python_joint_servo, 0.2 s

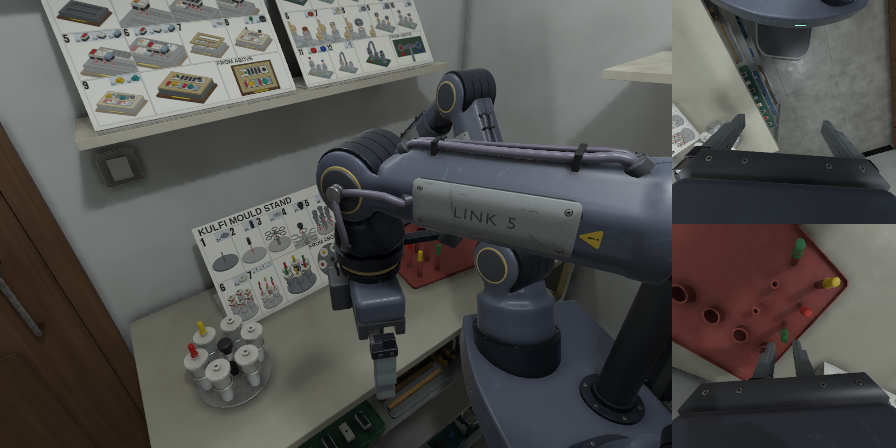R joints 68 17 -8 95 -4 49 -43, 169 -622 131, 0 1 -100, 49 87 0, 24. L joints -41 20 0 86 -15 88 43, 377 24 376, 0 0 -100, 0 100 0, 110. Torso joints 587. Base. Camera 424 317 727, -5 -86 -51, -99 11 -9
right.servo_j([1.180, 0.295, -0.134, 1.658, -0.067, 0.859, -0.758])
right.gripper.move(0.024)
left.servo_j([-0.714, 0.352, -0.003, 1.493, -0.261, 1.533, 0.752])
left.gripper.move(0.110)
torso.move(0.587)
base.move(0.000, 0.000, 0.000)

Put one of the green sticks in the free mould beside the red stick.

right.servo_j([1.182, 0.320, -0.135, 1.666, -0.065, 0.824, -0.759])
left.servo_j([-0.715, 0.353, -0.003, 1.492, -0.262, 1.534, 0.753])
